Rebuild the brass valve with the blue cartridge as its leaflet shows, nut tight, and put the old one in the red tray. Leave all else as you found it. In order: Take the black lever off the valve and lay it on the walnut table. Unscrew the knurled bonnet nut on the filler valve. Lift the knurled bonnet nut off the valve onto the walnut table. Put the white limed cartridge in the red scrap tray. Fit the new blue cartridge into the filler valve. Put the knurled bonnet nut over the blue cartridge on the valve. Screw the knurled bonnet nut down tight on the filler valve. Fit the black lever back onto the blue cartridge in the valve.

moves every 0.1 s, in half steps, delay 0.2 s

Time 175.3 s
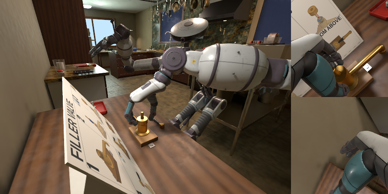C523 R418512486476537410420544540119t521486652i530630654m506630655e458560605 L495571366500600501594499534050t521477653i533406655m509407655e631528343

L497498502494394499500e392466500
L497498502496390498500t500496500i500505500m500503500
L496498501496388498500t500494500i500507500m500505500e372462513
L498498501495402496500t500494500e390464515
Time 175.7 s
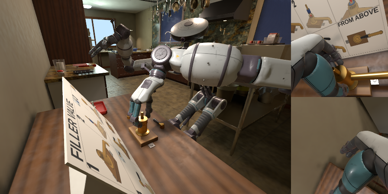C523 R418512486475537411420544540119t521486652i530630654m506630655e458560605 L495572366500600502552499586050t521477653i533406655m509407655e615525342

L497496499495430496500t500495500i500501500m500505500
L500498500495466496500t500496500i500500499m500505500
L500500500496500498500t501495499i500506499m500503499
L502500499499538498500t502479494i499514497m500510496e533502495
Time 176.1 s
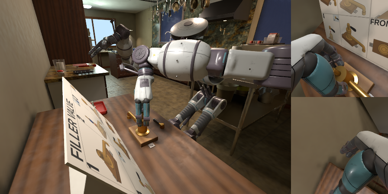C523 R417512486476537411420544540119t521486652i530630654m506630655e458559605 L494571366499600501488499599040t521472654i533412655m509411655e596519344

L502500499502574499500t503471491i498518496m500514494
L503500501503600501500t502470491i498516496e609518488
L502500499502610503500t503468490i498517495m500514495
L502500499502610503500t503466489i498519495m499515495
